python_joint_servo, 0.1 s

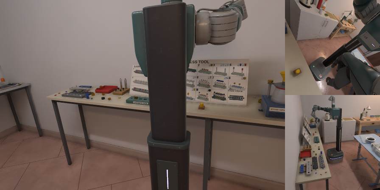R joints 103 19 -110 95 -50 98 50, 406 -22 257, 0 0 -100, -94 -35 0, 22, tips 15 21 124, 15 72 126, 6 44 74, -10 40 66, -21 39 59. Torso joints 770. Base. Camera -631 -96 457, 90 30 -31, 29 -95 -8
arm.servo_j([1.802, 0.330, -1.920, 1.652, -0.872, 1.707, 0.865])
arm.gripper.move(0.022)
arm.move_thumb(0.015, 0.021, 0.124)
arm.move_index(0.015, 0.072, 0.126)
arm.move_middle(0.006, 0.044, 0.074)
arm.move_ring(-0.010, 0.040, 0.066)
arm.move_little(-0.021, 0.039, 0.059)
torso.move(0.770)
base.move(0.000, 0.000, 0.000)

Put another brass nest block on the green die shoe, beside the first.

arm.servo_j([1.801, 0.329, -1.920, 1.651, -0.872, 1.707, 0.865])
arm.gripper.move(0.021)
arm.move_ring(-0.010, 0.040, 0.065)
base.move(-0.003, -0.050, 0.029)
